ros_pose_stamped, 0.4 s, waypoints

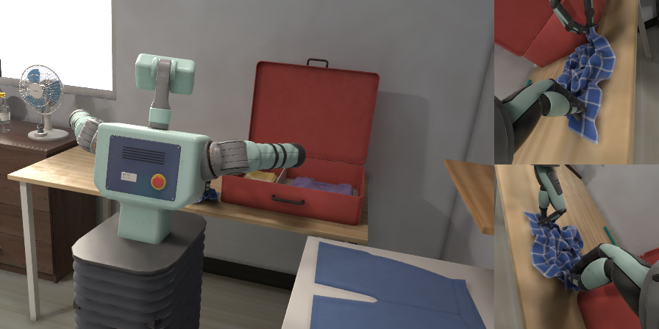R 437 -50 68, 0 0 -100, 84 54 0, 0, tips 12 36 102, 15 48 104, 4 48 104. L 445 111 16, 1 -1 -100, -76 64 -1, 0, tips 11 -45 103, 18 -39 104, 4 -33 102. Base. Camera -1212 -583 748, 93 21 -31, 25 -97 8
right_pose: {position: {x: 0.4367, y: -0.0502, z: 0.0681}, orientation: {x: 0.482, y: 0.876, z: -0.002, w: 0.001}}
right_gripper: {position: 0.0000}
right_thumb: {thumb_x: 0.0116, thumb_y: 0.0363, thumb_z: 0.1019}
right_index: {index_x: 0.0147, index_y: 0.0476, index_z: 0.1044}
right_middle: {middle_x: 0.0037, middle_y: 0.0482, middle_z: 0.1043}
left_pose: {position: {x: 0.4451, y: 0.1106, z: 0.0157}, orientation: {x: -0.421, y: 0.907, z: -0.005, w: 0.003}}
left_gripper: {position: 0.0000}
left_thumb: {thumb_x: 0.0110, thumb_y: -0.0449, thumb_z: 0.1028}
left_index: {index_x: 0.0179, index_y: -0.0391, index_z: 0.1043}
left_middle: {middle_x: 0.0041, middle_y: -0.0330, middle_z: 0.1020}
base: {forward: 0.0000, left: 0.0000, turn_left: 0.000}

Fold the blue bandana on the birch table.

right_pose: {position: {x: 0.4364, y: -0.0501, z: 0.0682}, orientation: {x: 0.485, y: 0.875, z: -0.002, w: 0.001}}
right_thumb: {thumb_x: 0.0159, thumb_y: 0.0565, thumb_z: 0.0915}
right_index: {index_x: 0.0167, index_y: 0.0317, index_z: 0.0973}
right_middle: {middle_x: 0.0041, middle_y: 0.0408, middle_z: 0.1007}
left_pose: {position: {x: 0.4417, y: 0.1132, z: 0.0259}, orientation: {x: -0.417, y: 0.908, z: -0.026, w: 0.009}}
left_thumb: {thumb_x: 0.0132, thumb_y: -0.0360, thumb_z: 0.1038}
left_index: {index_x: 0.0182, index_y: -0.0465, index_z: 0.1055}
left_middle: {middle_x: 0.0032, middle_y: -0.0427, middle_z: 0.1045}
base: {forward: -0.0004, left: -0.0008, turn_left: 0.000}
